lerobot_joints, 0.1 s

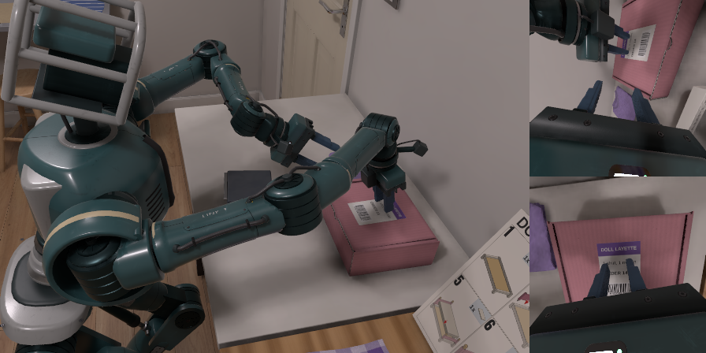R joints 102 0 -105 45 -80 77 35, 636 -14 98, 24 3 -97, 16 -99 1, 30. L joints 98 39 -92 125 36 -77 -5, 521 77 171, 86 -16 -48, -48 7 -88, 54. Torso joints 248. Base. Camera 162 -793 830, 19 77 -61, 98 -21 3
{"right_j1.pos": 102.0, "right_j2.pos": 0.3, "right_j3.pos": -104.7, "right_j4.pos": 45.1, "right_j5.pos": -79.6, "right_j6.pos": 77.2, "right_j7.pos": 34.8, "right_grip.pos": 27, "left_j1.pos": 97.6, "left_j2.pos": 39.1, "left_j3.pos": -92.3, "left_j4.pos": 125.4, "left_j5.pos": 35.6, "left_j6.pos": -76.5, "left_j7.pos": -5.0, "left_grip.pos": 49, "t1.pos": 248.4, "forward.pos": 0.0, "left.pos": 0.0, "turn_left.pos": 0.0}

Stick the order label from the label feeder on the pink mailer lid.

{"right_j1.pos": 102.1, "right_j2.pos": 0.9, "right_j3.pos": -105.4, "right_j4.pos": 47.7, "right_j5.pos": -80.0, "right_j6.pos": 76.8, "right_j7.pos": 39.6, "right_grip.pos": 31, "left_j1.pos": 98.7, "left_j2.pos": 45.6, "left_j3.pos": -92.4, "left_j4.pos": 127.2, "left_j5.pos": 38.0, "left_j6.pos": -71.2, "left_j7.pos": -9.3, "left_grip.pos": 53, "t1.pos": 253.4, "forward.pos": -0.1, "left.pos": 0.0, "turn_left.pos": 0.0}
